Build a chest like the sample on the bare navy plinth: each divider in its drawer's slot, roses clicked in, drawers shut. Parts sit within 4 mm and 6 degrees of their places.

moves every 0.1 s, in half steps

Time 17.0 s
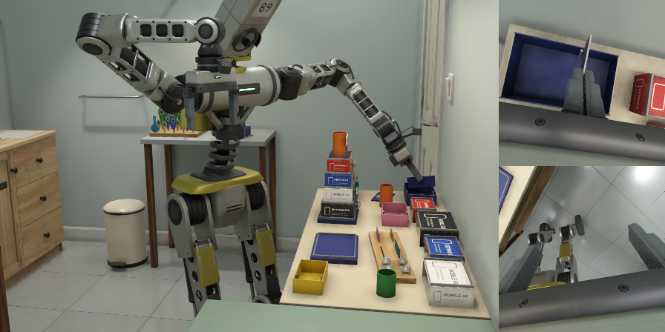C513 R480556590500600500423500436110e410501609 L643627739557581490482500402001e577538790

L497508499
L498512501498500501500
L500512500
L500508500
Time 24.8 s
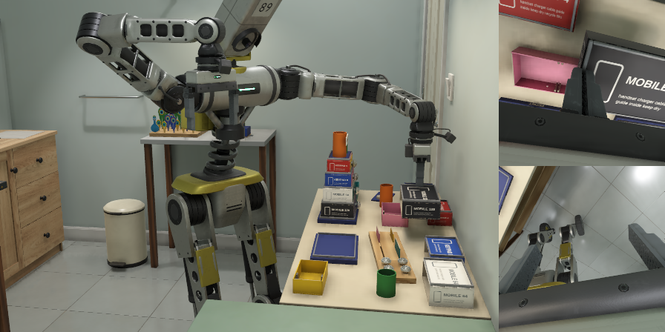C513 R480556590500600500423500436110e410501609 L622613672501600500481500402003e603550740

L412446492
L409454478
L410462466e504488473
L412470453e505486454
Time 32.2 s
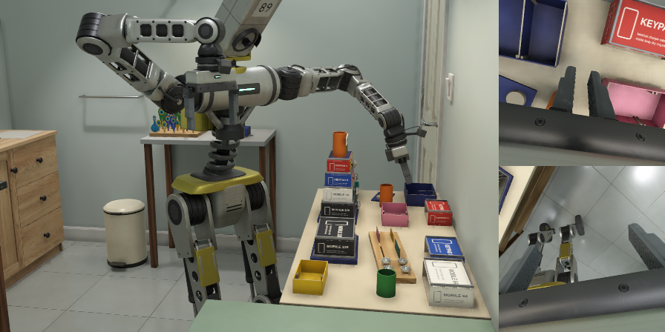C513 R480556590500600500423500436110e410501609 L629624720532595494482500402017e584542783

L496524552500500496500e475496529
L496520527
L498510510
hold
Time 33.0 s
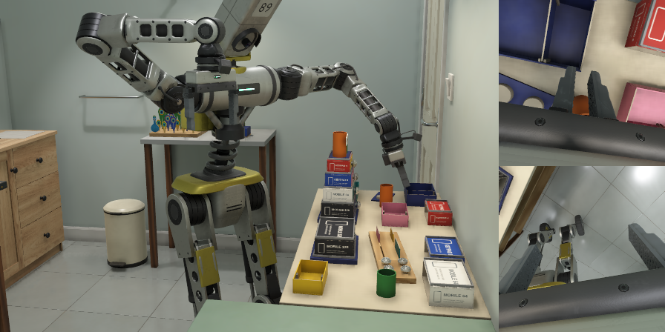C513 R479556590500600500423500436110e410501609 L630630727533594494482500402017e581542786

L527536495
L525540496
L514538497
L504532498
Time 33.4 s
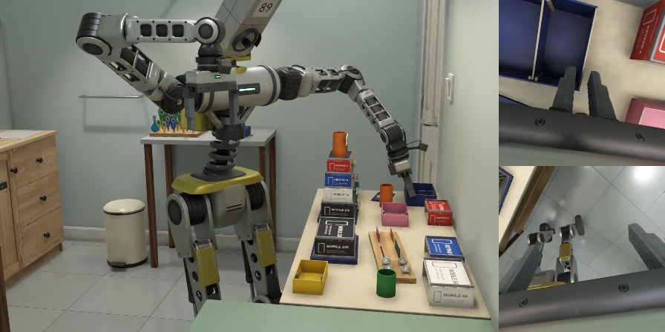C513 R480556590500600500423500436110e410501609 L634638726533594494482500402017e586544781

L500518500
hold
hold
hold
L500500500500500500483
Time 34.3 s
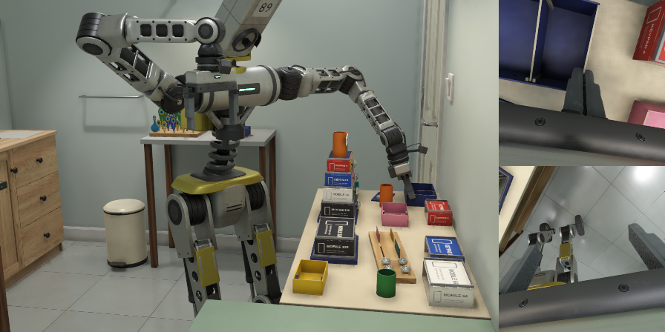C513 R480556590500600500423500436110e410501609 L634639726533594494482500402001e587544780

L500468500
L500440500
L500416500
L500400500
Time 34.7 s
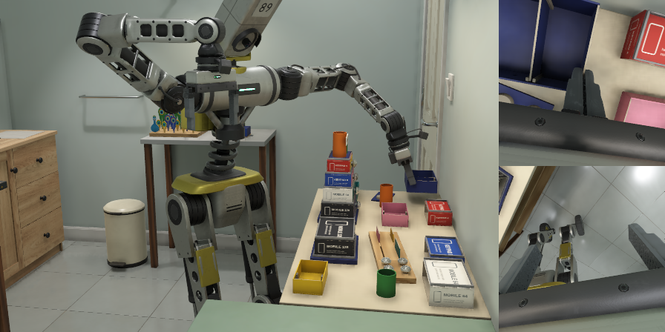C513 R480556590500600500423500436110e410501609 L634625726533594494482500402001e582542784

L500394500
L500394500e475500525
L500394500e480506517
L502396499
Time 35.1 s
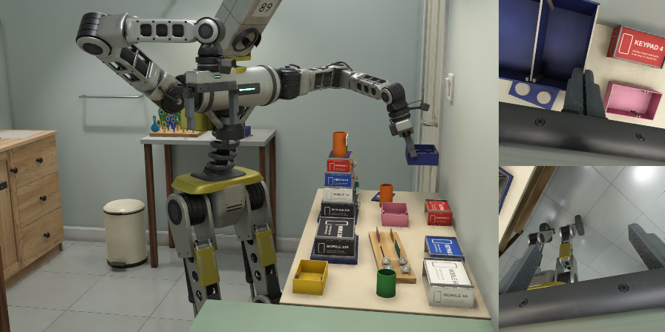C513 R480555590500600500423500436110e410501609 L634601726533594494482500402001e577541790

L503398501
L500410500
L500430500
L500458500
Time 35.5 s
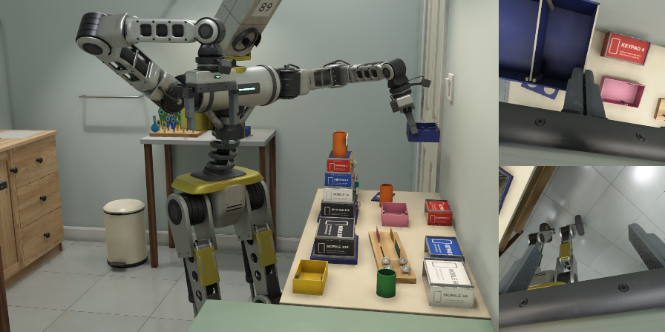C513 R480556590500600500423500436110e410501609 L634583727533594494481500402001e576541790

L502484499
hold
L500500500
hold
B500500501
B500500505
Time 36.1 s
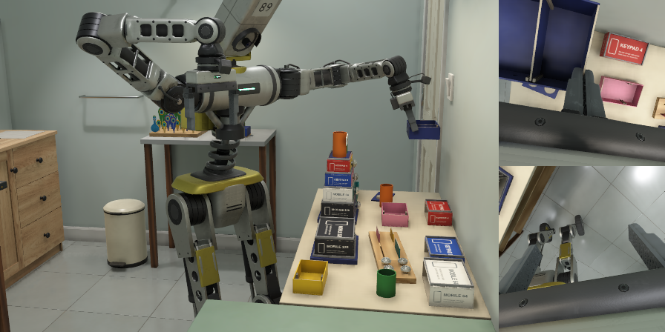C513 R480556590500600500423500436110e410501609 L634582727533594494481500402001e577541790

B500500512
B500500518
B500500524
L501500502 B500500530
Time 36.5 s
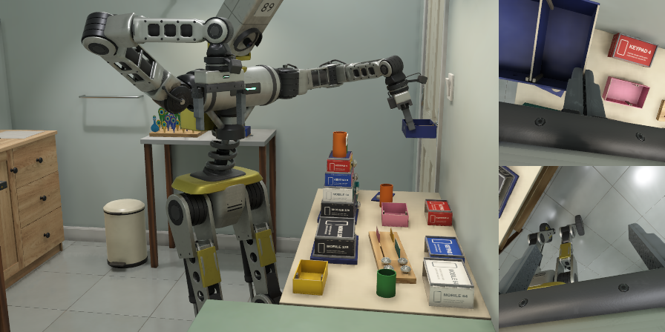C513 R486556591500600500426500432110e415501606 L632582734534594495487500401001e572541795

B500500536
R503500501 B500500541
L498500501 B500500546
B500500551
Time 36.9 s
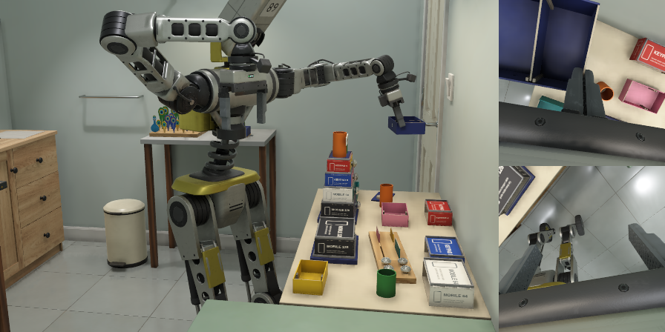C513 R500556592500600500435500424110e428501599 L628582753534594500499500400001e560541806

B500500556
L501500502 B500500560
B500500564
B500500569
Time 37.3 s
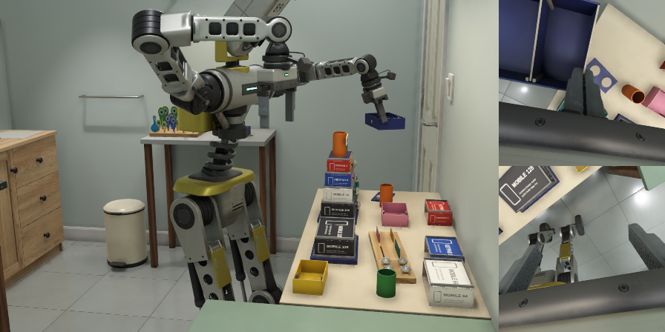C513 R521556598500600500450500413110e449501592 L617582780533594506517500401001e541541819

B500500572
L498500501 B500500575
B500500577
R500500500 B500500580
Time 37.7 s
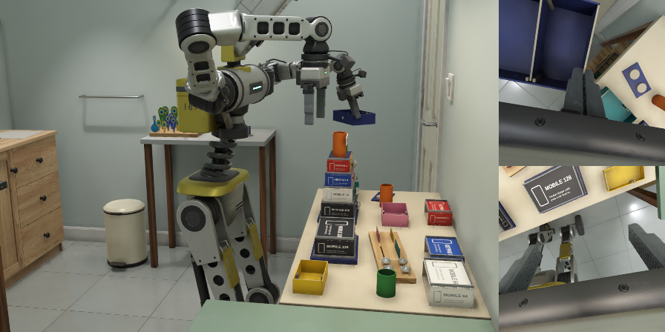C513 R544556611500600500471500404110e476501588 L596582810531594513539500408001e514541830

B500500582
B500500583
B500500584
R500500500 B500500584
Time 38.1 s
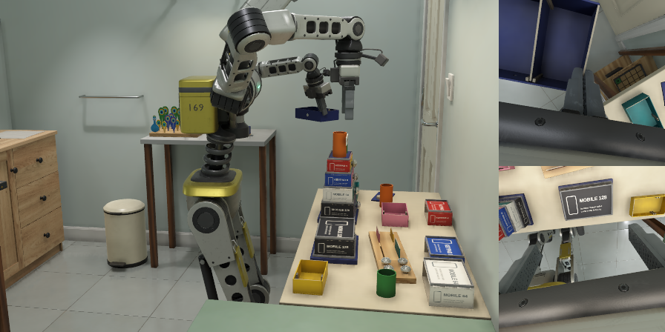C513 R566556630500600500496500400110e506501591 L567582836527594521561500421001e481541835

B500500585
B500500584
B500500583
B500500582
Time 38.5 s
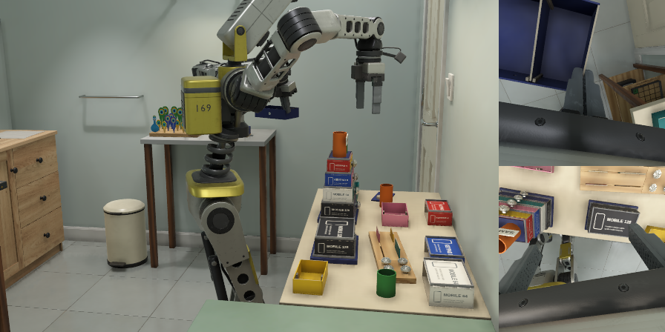C513 R583556655500600500522500402110e534501602 L531582854521594527579500439001e448541832

B500500580
B500500578
B500500575
B500500573
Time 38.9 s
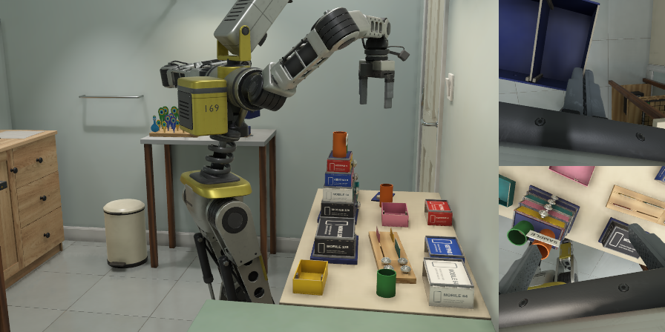C513 R592556682500600500544500410110e557501618 L494582863514594531591500459001e419541821

B500500569
B500500565
B500500561
B500500557
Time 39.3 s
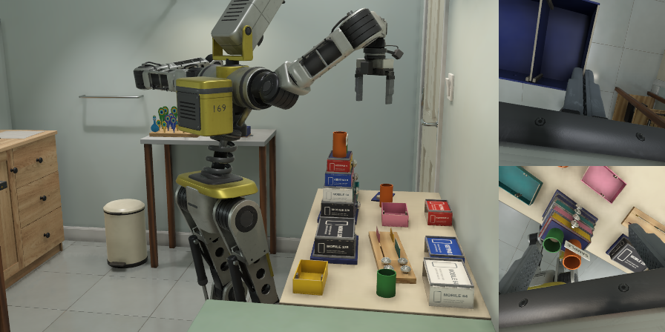C513 R594556703500600500560500420110e574501636 L466582863508594533597500476001e397541807

B500500552
L503500501 B500500547
B500500542
B500500537
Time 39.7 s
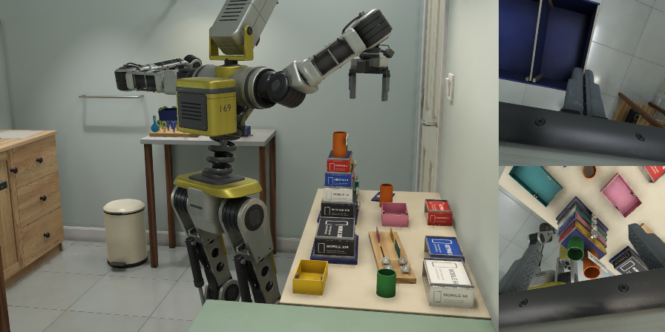C513 R594556721500600500571500430110e583501651 L442582859503594534600500492001e384541794

R501500497 B500500531
B500500525
B500500518
B500500512
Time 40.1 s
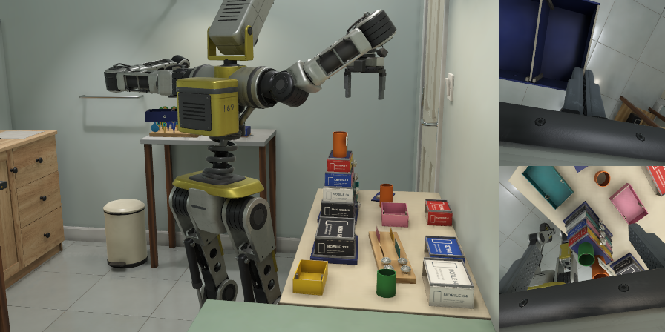C513 R592556730500600500577500437110e587501659 L428582855500594534600500501001e377541786

L503498501 B500500507
B497500502
B487500500
B473500499
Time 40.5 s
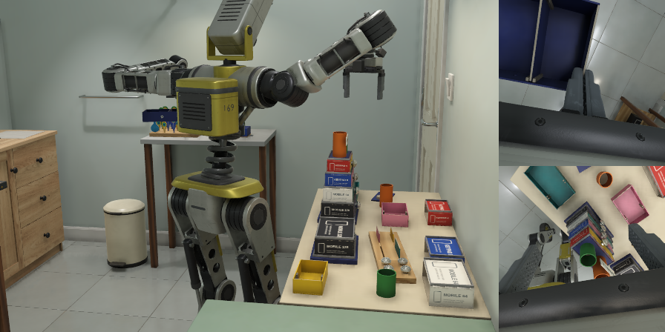C513 R591556732500600500578500438110e586501659 L426582854499594534600500502001e375541784

B460500500
B449500500
B442500500
L499500498 B440500499
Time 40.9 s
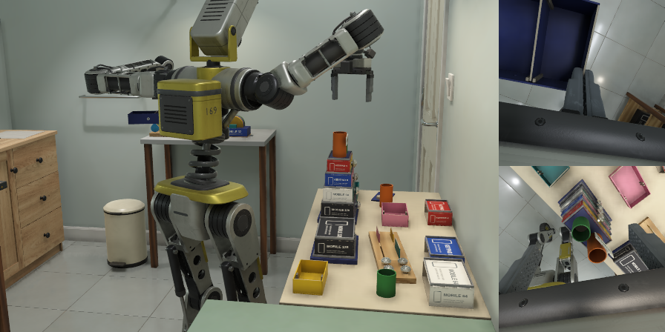C513 R578556714500600500578500438110e573501642 L412582837499594534600500502001e362541768

B441500499
R500500500 B444500500
B451500500
B462500500
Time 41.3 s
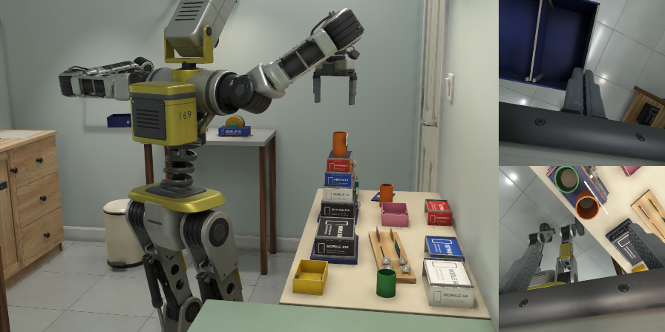C513 R562555694500600500578500438110e558501623 L397582817499594534600500502001e347541748

B475500499
B489500499
R504502503 B499500498
B502500493
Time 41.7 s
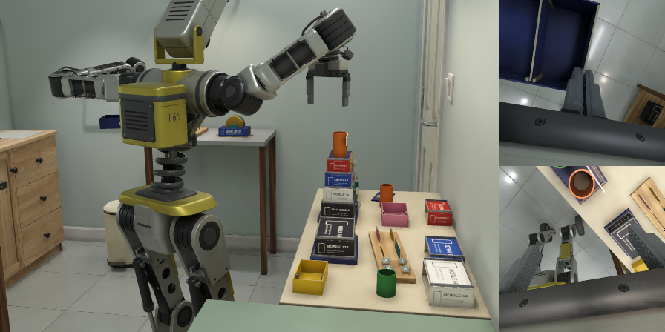C513 R558555689500600500578500437110e554501617 L393582812499594534600500502001e343541743

B501500486
B499500479
B499500473
B499500467
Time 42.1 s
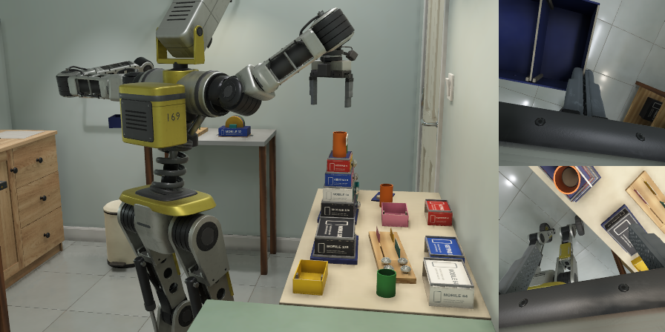C513 R559556684500600500575500434110e551501611 L401582815501594534600500497001e348541749

L503500501 B500500461
R501500497 B500500455
B500500450
B500500445
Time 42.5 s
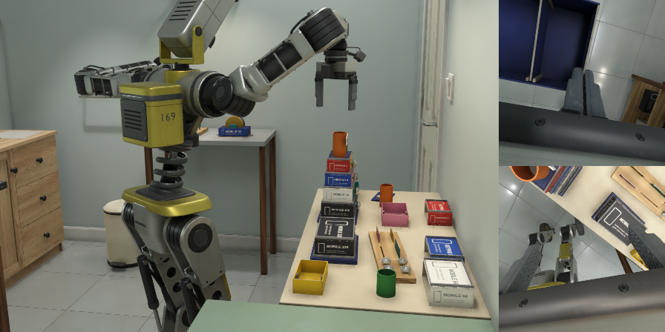C513 R561556667500600500565500424110e543501597 L423582820506594533598500483001e361541762

B500500440
B500500435
L502498499 B500500431
B500500428
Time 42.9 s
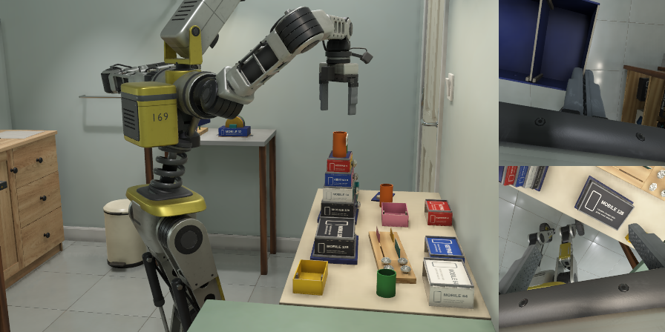C513 R559556644500600500548500413110e528501579 L454582821512594531593500464001e381541776

B500500425
L500500500 B500500422
R499500498 B500500420
B500500419
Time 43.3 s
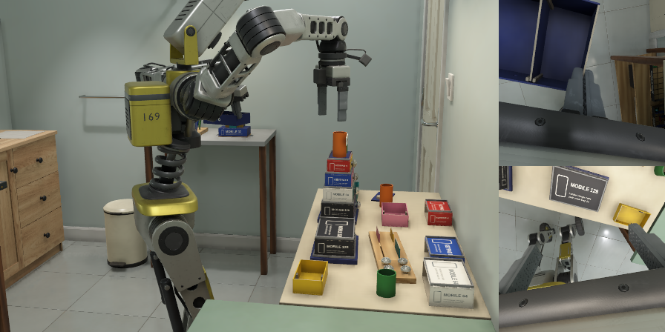C513 R551556617500600500527500404110e505501562 L491582814519594528582500443001e410541788

B500500417
B500500416
B500500416
B500500416
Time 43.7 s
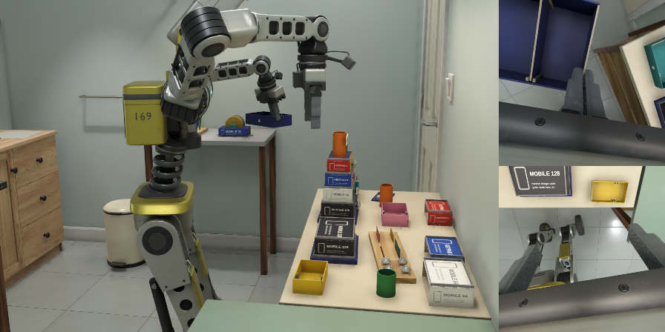C513 R536556592500600500501500400110e477501550 L527582797526594522565500424001e442541793

B500500417
B500500418
B500500420
B500500422
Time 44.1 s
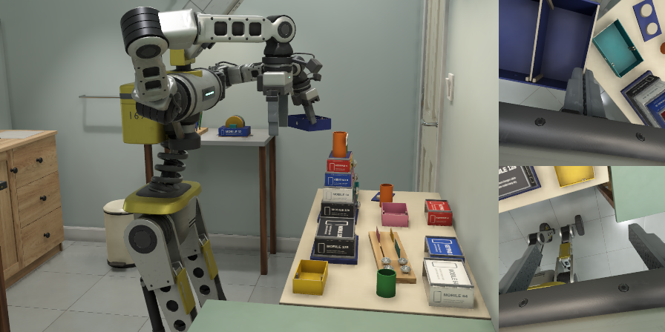C513 R515556571500600500476500403110e447501545 L558582773530594515544500410001e475541790

B500500425
B500500428
B500500431
B500500435
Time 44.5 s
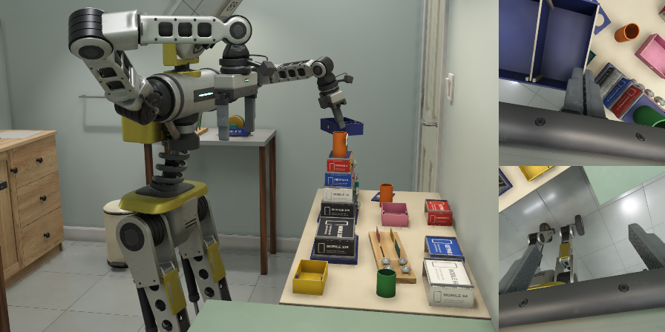C513 R492556558500600500455500411110e421501547 L579582745533594508523500403001e502541780

B500500440
R501500502 B500500445
B500500449
B500500454
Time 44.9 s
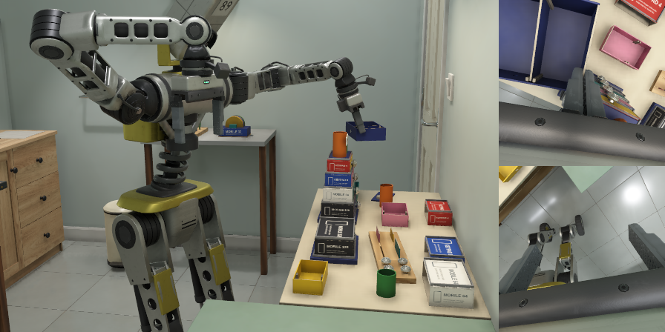C513 R476556552500600500442500419110e401501553 L590582723534594503508500400001e521541768

B500500461
L499500503 B500500467
R502500499 B500500473
B500500478
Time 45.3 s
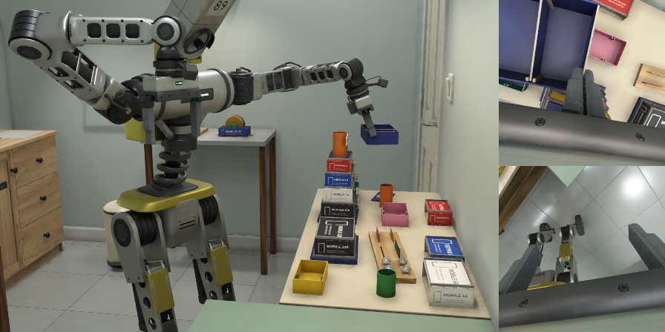C513 R462556549500600500432500426110e390501558 L596582705534594498495500400001e531541760

B500500485
R501500502 L499498503 B500500492
hold
hold
